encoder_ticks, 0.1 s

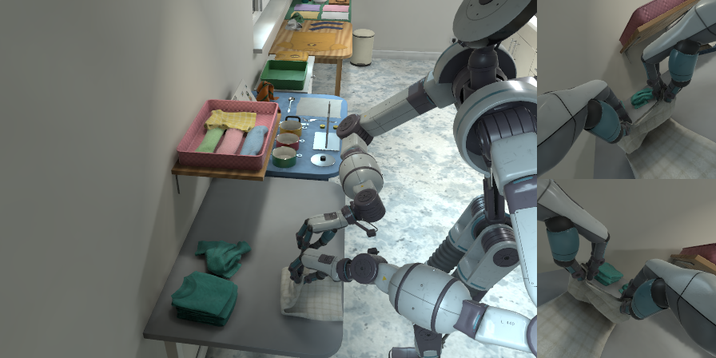R joints 62 20 -97 117 -18 -85 91, 514 169 867, 42 15 -90, 88 18 44, 0, tips 23 51 154, 31 66 156, 7 62 154. L joints -8 58 -11 126 9 -25 45, 513 289 866, 40 -18 -90, -87 25 -43, 0, tips 17 -53 151, 27 -67 155, 5 -67 154. Torso joints 537. Base. Camera 456 1285 1892, 13 -82 -56, -99 -15 -1
2754,2281,945,3382,1846,1080,3082,0,23,51,154,31,66,156,7,62,154,1957,2710,1921,3485,2147,1758,2559,0,17,-53,151,27,-67,155,5,-67,154,537,0,0,2048

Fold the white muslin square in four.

2734,2281,928,3381,1803,1073,3094,0,26,84,139,28,41,145,7,52,149,1907,2676,1951,3487,2107,1780,2552,0,25,-79,140,29,-46,145,6,-59,150,538,0,0,2048
